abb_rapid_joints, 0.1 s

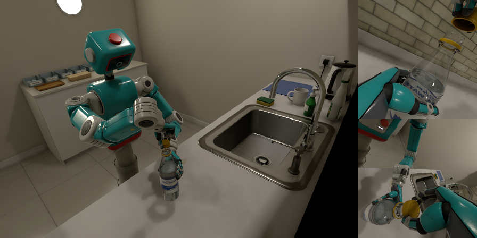R joints 90 14 -43 52 94 -109 -69, 396 -51 245, 6 2 -100, -36 93 0, 26, tips 10 11 82, 16 47 83, 4 47 83, -7 29 37, -14 27 34. L joints 31 23 -52 104 -11 -27 131, 396 -50 123, 30 -94 -14, -95 -30 0, 55, tips 10 1 83, 13 -65 83, 3 -63 84, -9 -64 81, -18 -64 70. Torso joints 434. Camera 800 -386 617, -62 61 -49, 72 69 -6
T_ROB_R: MoveAbsJ [89.8,13.8,-43.5,51.7,94.0,-109.1,-68.6], vmax, fine, tool0;
T_ROB_R: g_MoveTo 25.8;
T_ROB_R: Set_thumb [10.2,11.4,82.3];
T_ROB_R: Set_index [15.6,46.8,83.0];
T_ROB_R: Set_middle [4.1,47.3,83.1];
T_ROB_R: Set_ring [-6.6,28.6,37.3];
T_ROB_R: Set_little [-14.1,26.9,34.3];
T_ROB_L: MoveAbsJ [31.0,22.9,-52.1,103.7,-11.2,-26.6,131.5], vmax, fine, tool0;
T_ROB_L: g_MoveTo 55.3;
T_ROB_L: Set_thumb [9.9,1.2,82.8];
T_ROB_L: Set_index [13.4,-64.7,83.3];
T_ROB_L: Set_middle [2.6,-63.3,83.6];
T_ROB_L: Set_ring [-8.8,-64.0,81.0];
T_ROB_L: Set_little [-18.3,-64.1,70.0];
Set_torso [434.4];

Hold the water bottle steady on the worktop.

T_ROB_R: MoveAbsJ [91.8,12.7,-49.2,46.1,97.7,-108.5,-72.0], vmax, fine, tool0;
T_ROB_R: g_MoveTo 11.3;
T_ROB_R: Set_thumb [10.2,19.4,81.2];
T_ROB_R: Set_index [15.0,42.3,82.0];
T_ROB_R: Set_middle [4.1,42.8,82.1];
T_ROB_R: Set_ring [-6.6,28.8,36.9];
T_ROB_R: Set_little [-13.8,26.9,34.4];
T_ROB_L: MoveAbsJ [30.2,22.6,-51.9,103.0,-11.9,-25.5,131.5], vmax, fine, tool0;
T_ROB_L: g_MoveTo 40.3;
T_ROB_L: Set_thumb [13.8,-44.4,73.2];
T_ROB_L: Set_index [13.2,-37.3,83.1];
T_ROB_L: Set_middle [3.2,-52.0,83.1];
T_ROB_L: Set_ring [-8.3,-54.7,81.7];
T_ROB_L: Set_little [-18.4,-64.8,70.2];
